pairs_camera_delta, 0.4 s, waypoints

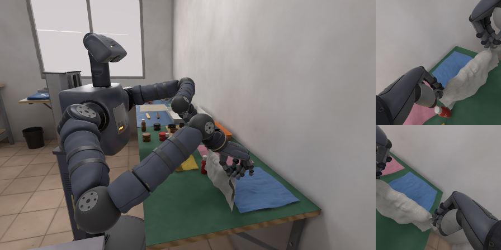R 151 156 652, 10 91 40, 95 -21 25, 0, tips 16 32 123, 21 44 123, 4 42 123, -12 47 122, -27 84 110. L 96 96 826, 11 94 31, -99 12 -3, 0, tips 14 -40 122, 22 -49 125, 4 -55 121, -13 -47 121, -28 -64 109. Base. Camera 522, 3 -95 -33

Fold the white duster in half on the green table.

R: position x=-1 y=+0 z=+1 rotation rx=+0.0 ry=+0.0 rz=-0.1 thumb thumb_x=+5 thumb_y=+36 thumb_z=-18 index index_x=-3 index_y=-20 index_z=-12 middle middle_x=+1 middle_y=-7 middle_z=-5 ring ring_x=+0 ring_y=+0 ring_z=+0 little little_x=+0 little_y=+1 little_z=+0 | L: position x=-1 y=+0 z=-1 rotation rx=+0.0 ry=+0.1 rz=-0.1 thumb thumb_x=+7 thumb_y=-34 thumb_z=-20 index index_x=-4 index_y=+26 index_z=-14 middle middle_x=+0 middle_y=-1 middle_z=+0 ring ring_x=+0 ring_y=-1 ring_z=+0 little little_x=+1 little_y=+1 little_z=+0 | base forward=+0 left=+0 turn_left=+0.0
